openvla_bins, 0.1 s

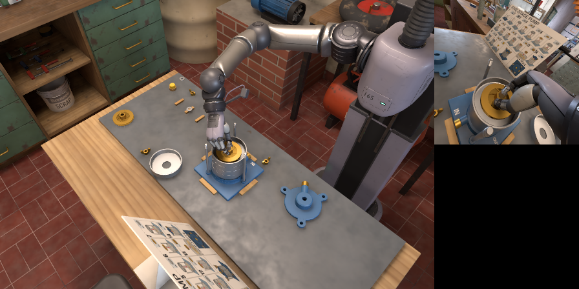R 32 12 964, 38 68 63, -32 73 -60, 8, tips 13 24 105, 13 52 106, 6 37 54, -9 35 48. Base. Camera 1755, -3 -62 -78

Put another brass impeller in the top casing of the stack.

128 128 128 128 128 128 0 128 128 128 128 128 128 128 128 128 128 128 128 128 128 128
